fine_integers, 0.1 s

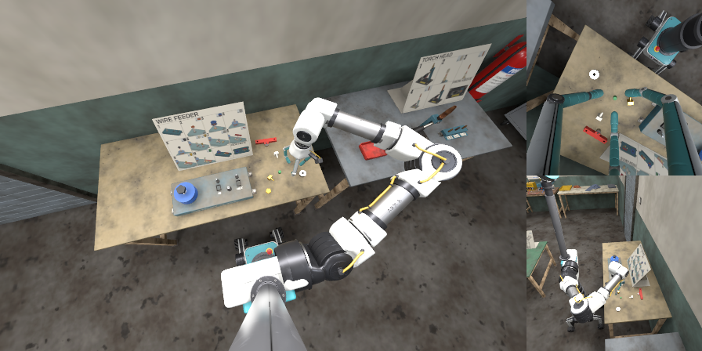R 421 -240 192, 0 0 -100, -5 100 0, 48, tips 0 -31 200, 26 15 199, -26 16 199. Base. Camera 117 -27 975, 35 -8 -93, -24 -97 -1
42077,-24004,19194,-731,31406,-22,4826,0,-3073,19955,2649,1526,19931,-2602,1551,19921,0,0,0

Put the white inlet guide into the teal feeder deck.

42097,-24009,19185,-723,31406,-11,4797,0,-3084,19954,2672,1526,19930,-2615,1547,19915,-1,33,1
